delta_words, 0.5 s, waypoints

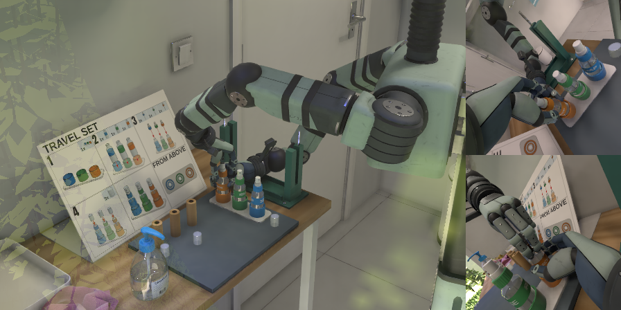R -28 884 1474, -31 3 -95, -95 0 31, 24, tips 10 21 104, 19 57 105, 2 58 105, -8 36 47. L -28 853 1471, 0 100 -1, -73 -1 -69, 31, tips 13 -18 104, 20 -61 105, 5 -62 105, -8 -34 50. Base. Camera 953, 0 48 88, 100 0 0

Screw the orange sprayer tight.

R down 1 tipaway 0 close 14t504539481i498480492m502480491r500500500 L up 1 ccw 62 tipleft 1 close 1t499500500i500499500m500500500r500500504 B500500500
